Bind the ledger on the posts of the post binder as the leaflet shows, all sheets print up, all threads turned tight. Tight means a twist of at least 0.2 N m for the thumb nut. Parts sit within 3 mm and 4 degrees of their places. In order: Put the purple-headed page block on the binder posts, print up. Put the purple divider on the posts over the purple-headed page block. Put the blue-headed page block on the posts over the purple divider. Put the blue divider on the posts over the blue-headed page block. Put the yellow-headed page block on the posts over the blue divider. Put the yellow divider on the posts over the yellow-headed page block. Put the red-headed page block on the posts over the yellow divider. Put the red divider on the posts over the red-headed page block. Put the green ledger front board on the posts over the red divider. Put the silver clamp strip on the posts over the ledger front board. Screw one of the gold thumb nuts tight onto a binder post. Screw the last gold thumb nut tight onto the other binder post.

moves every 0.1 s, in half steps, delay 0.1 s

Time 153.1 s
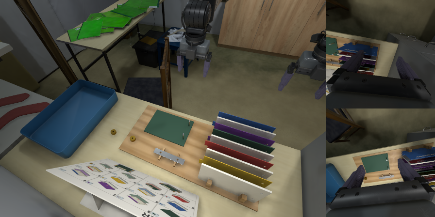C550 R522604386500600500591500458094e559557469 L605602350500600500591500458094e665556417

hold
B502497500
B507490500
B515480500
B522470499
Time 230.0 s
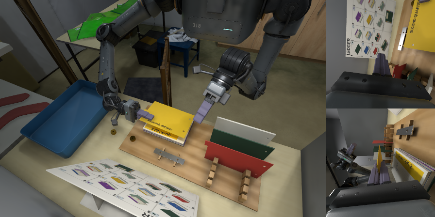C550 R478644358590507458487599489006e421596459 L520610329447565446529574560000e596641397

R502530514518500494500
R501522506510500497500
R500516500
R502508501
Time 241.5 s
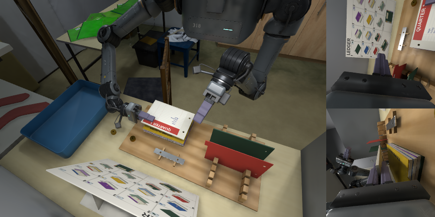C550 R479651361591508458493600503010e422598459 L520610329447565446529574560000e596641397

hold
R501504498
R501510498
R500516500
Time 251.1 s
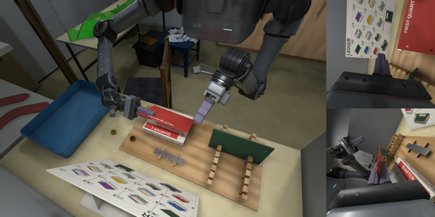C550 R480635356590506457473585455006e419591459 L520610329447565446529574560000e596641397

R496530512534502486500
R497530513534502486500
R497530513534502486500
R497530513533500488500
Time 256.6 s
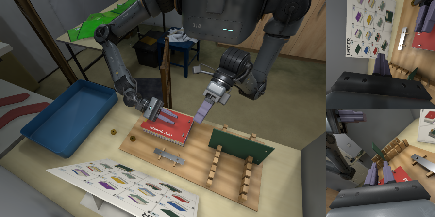C550 R505639351587512452452547426019e421594453 L520610329447565446529574560000e596641397

R549500483465492508500
R548500482464494510500
R550502481465494508500
R559506477468494508500
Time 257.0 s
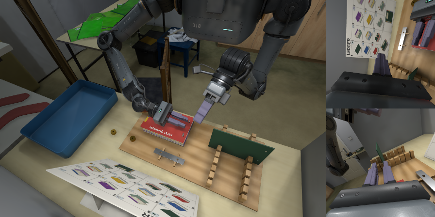C550 R516639347589505454454521414019e425599445 L520610329447565446529574560000e596641397

R564512474471494508500
R554512476478496505500
R539510483486498504500
R517506491
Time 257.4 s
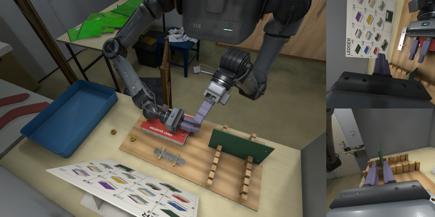C550 R528641342591500458458502409019e432604435 L520610329447565446529574560000e596641397

hold
R497500500500500500500
hold
R504500498
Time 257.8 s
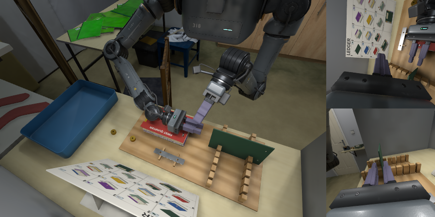C550 R529642342591500458458500409019e434604434 L520610329447565446529574560000e596641397

R523500490
R545500479
R566500468
R578500462
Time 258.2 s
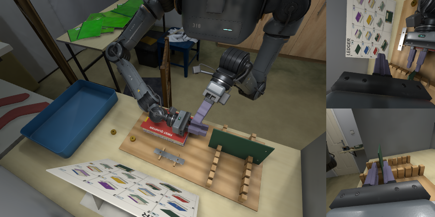C550 R536642338591500458458500409019e437606430 L520610329447565446529574560000e596641397

R570500466
R553500475
R527500488
hold
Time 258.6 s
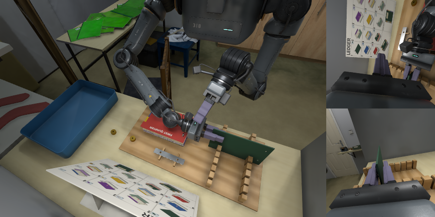C550 R550642332591500458458500409019e447609421 L520610329447565446529574560000e596641397

hold
R499500502500500500481
R500500500
hold
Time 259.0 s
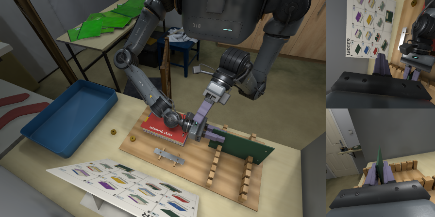C550 R550642332591500458458500409019e447609421 L520610329447565446529574560000e596641397

hold
hold
hold
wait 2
R497484500
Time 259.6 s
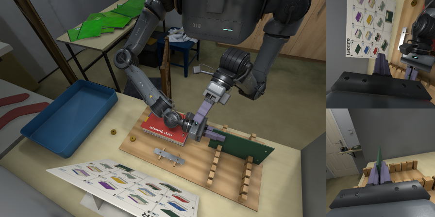C550 R550642332591500458458500409008e447609421 L520610329447565446529574560000e596641397

R493466502
R484444508
R472432513
R451442523501500498500
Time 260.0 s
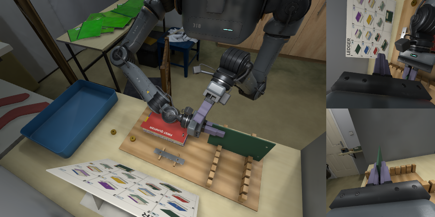C550 R548633333591500458458500409008e443606422 L520610329447565446529574560000e596641397

R432462531502500497500
R419480538511500493500
R413492543519498489500
R409498545526498487500e454474565
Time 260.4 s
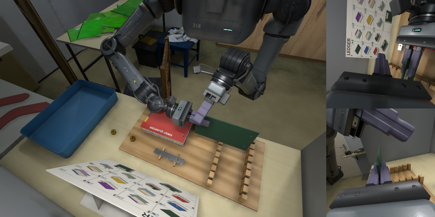C550 R532625340590500457457507410008e432600432 L520610329447565446529574560000e596641397

R407498544530500485500
R405496543531500484500
R407498544531500484500
R415500540530500485500
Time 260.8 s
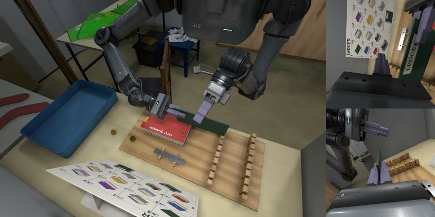C550 R511625350591500458460532414008e423595447 L520610329447565446529574560000e596641397

R423506533531500486500
R436512526534502486500
R450516519534502486500
R456518514533502488500
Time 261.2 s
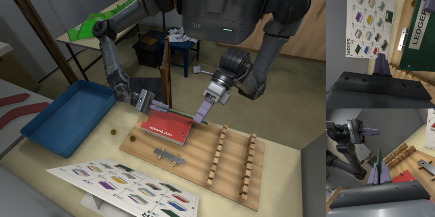C550 R495627357590501457464557426008e418591459 L520610329447565446529574560000e596641397

R459520511534504489500
R461522510534504489500
R466522511533502488500
R474526507534502486500
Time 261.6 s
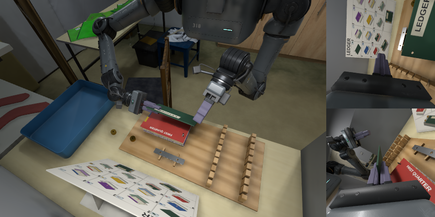C550 R486631360590505456468577444008e418590463 L520610329447565446529574560000e596641397

R482528504534502486500
R487528500534502486500
R490528500534502486500
R490528503534502486500
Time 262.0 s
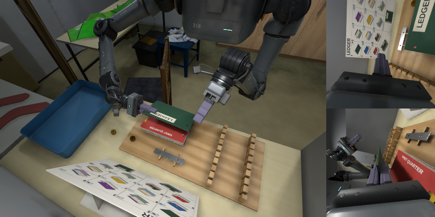C550 R482638361590507456477592467008e418591463 L520610329447565446529574560000e596641397

R490528503534502486500
R489530501531502486500
R490530500531502486500
R493528499526502490500
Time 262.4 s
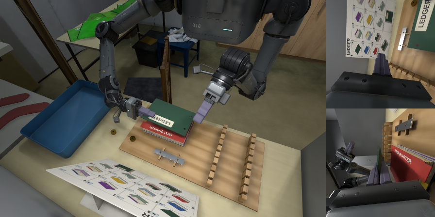C550 R480644361590509457486599492008e419594462 L520610329447565446529574560000e596641397

R494528501519500492500
R497524500509500495500
R500516500
hold
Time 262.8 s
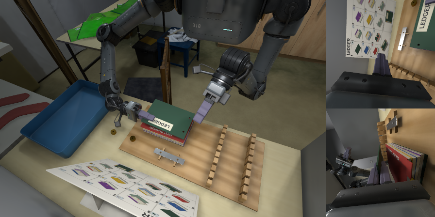C550 R479650361590509458492600504008e421596460 L520610329447565446529574560000e596641397

hold
hold
R500504500
R500510500
R500516500
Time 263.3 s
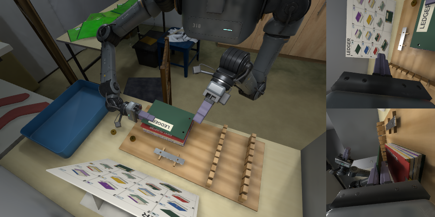C550 R479651361590510458491600504008e421597460 L520610329447565446529574560000e596641397

R500520500
R502520501502500501500
R500516500
R501504498503500505500
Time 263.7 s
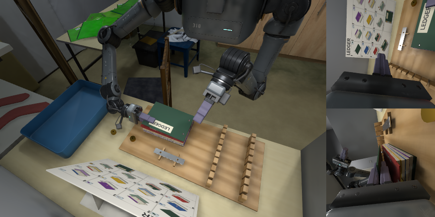C550 R479655361590510458491599504008e422598458 L520610329447565446529574560000e596641397

R501494498504500508500
R498492499502500507500
hold
hold
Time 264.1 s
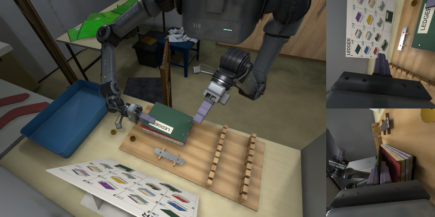C550 R479655361589515458486599506008e421597458 L520610329447565446529574560000e596641397

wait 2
R502500501500500500519
hold
R500500500
hold
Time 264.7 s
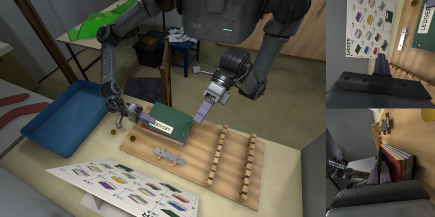C550 R479655361589515458486599506008e421597458 L520610329447565446529574560000e596641397

hold
hold
hold
hold
hold
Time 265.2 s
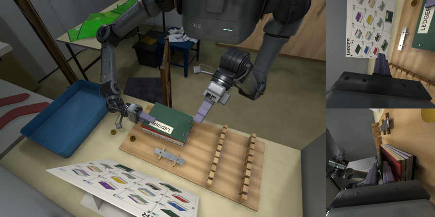C550 R479655361589515458486599506025e421597458 L520610329447565446529574560000e596641397

hold
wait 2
Le513498487
Le523496475
Le526494467
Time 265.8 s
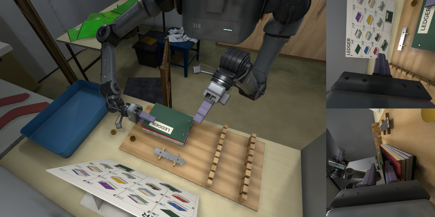C550 R479655361589515458486599506027e421597458 L520610329447565446529574560000e597641396

Le524492466
Le523490465
Le521490463
R495500503502500504500 L508500496
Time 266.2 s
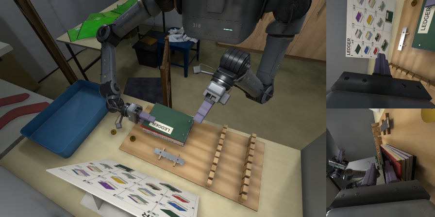C550 R479655361589515458486599506027e421596458 L520610329447565446529574560000e602639388

R484500508504500508500 L523500487
R466498517507500513500 L539500477e488510531
R449498523510500520500 L560500463e473512545
R449488523510500523500 L574498454
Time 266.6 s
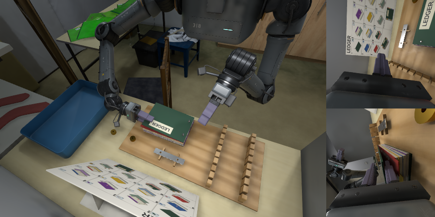C550 R475655363588522458481598509027e419593460 L525609326447565446529574560000e602640390

R460474519510500520500 L580498451500498500500
R477466507512504514500 L572500457
R495470491515512510500e490470515 L552500470
R509478479519520508500 L530500481
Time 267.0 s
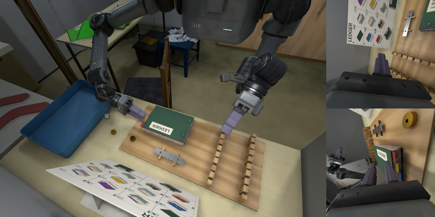C550 R466650367583538459467593518027e415584465 L541609317446565446528574561000e591641399

R515488474522524507500
R515496474524526509500 L504500498
R514496473524526509500
R514496473524526509500
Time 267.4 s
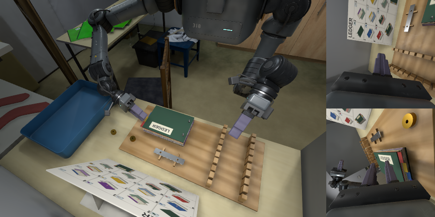C550 R469647361573550453466586538027e415581466 L545609314447565446529574561000e589641399

R514496473524526509500
R515498471524526509513
R516500470524526509500
R518500468524526509500
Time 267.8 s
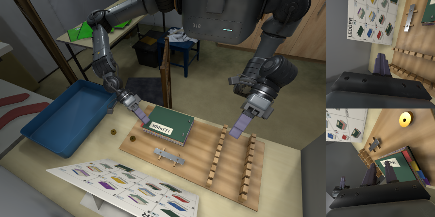C550 R472646355559563450470574560027e415581461 L545609314447565446529574561000e589641399

R519500466524526509500
R519502466523528510500
R519504466523528510500
R518502468524526509500
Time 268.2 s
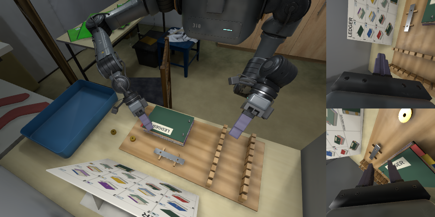C550 R476647348544576452480560577040e417581449 L545609314447565445529574561000e590641399

R518500468524526509500
R519502469525526510500
R521502470527526508500
R520500468524528509500
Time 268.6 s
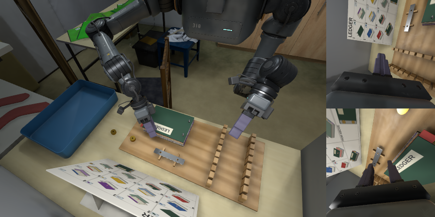C550 R480647341529587460494544590040e423581433 L545609314447565445529574561000e590641399

R519500469524528509500e547476417
R519502472524526509500
R519500472525526510500e562466419
R521502470525526510500e566454422
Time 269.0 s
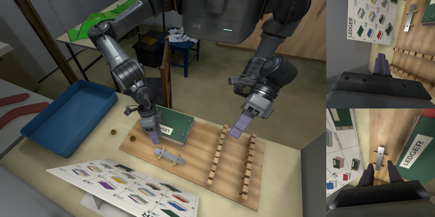C550 R484647334516594472511527596040e433576415 L545609314447565445529574561000e590641399

R521504470524526509500e575448421 L500500500
R523520475524528509500e582460432
R526540477524526509500e597476431
R526550483519522508500e593490446
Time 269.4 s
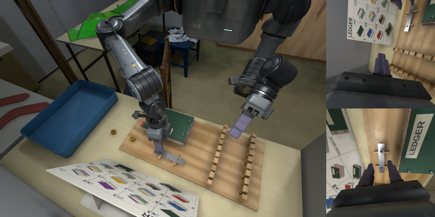C550 R489649328506599488530510595040e450567398 L545609314447565445529574561000e590641399

R521542486513518506500e578498459
R511528493509510505500e553500478
hold
R500500500500500500500
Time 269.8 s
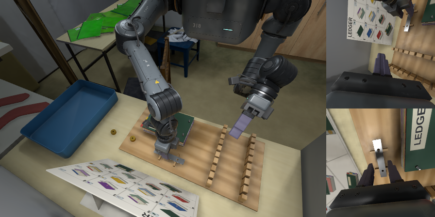C550 R494658325500600500542500591040e467566389 L545610314447565446529574561000e590641399

hold
hold
hold
hold
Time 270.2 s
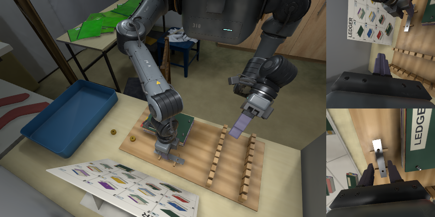C550 R494658325500600500542500591040e467566389 L545609314447565445529574561000e590641399

R501500498 L501500498
hold
hold
hold
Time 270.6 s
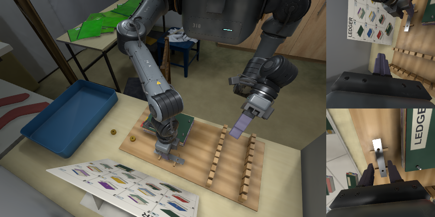C550 R494658325500600500542500591040e467566389 L545609314447565446528574561000e589641399

R500510500
R502522501e506504499
R502532501e510504497
R500538500500502500500
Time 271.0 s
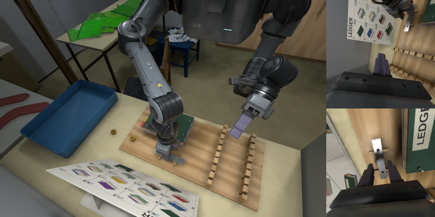C550 R494662325500600500542500591040e468566389 L545609314447565446529574561000e589640399

R500532500
R500522500500500500500
R500510500
hold
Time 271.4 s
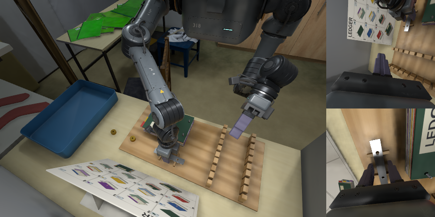C550 R494668325500600500543500590040e470569388 L545609314447565446529574561000e589640399

hold
R500500500500500500460
hold
hold
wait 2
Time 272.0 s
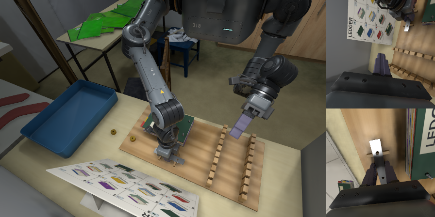C550 R494668325500600500543500590024e471570388 L545609314447565446529574561000e589640399

hold
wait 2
R500484503500494500500
R503466505500486500500
R505446509500476500500
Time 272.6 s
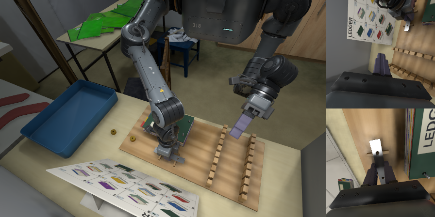C550 R494666325500600500539500592023e470569388 L545609314447565446529574561000e589640399

R506434515500470500500
R508448522500464500500
R512472527500462500500
R515490530500462500500
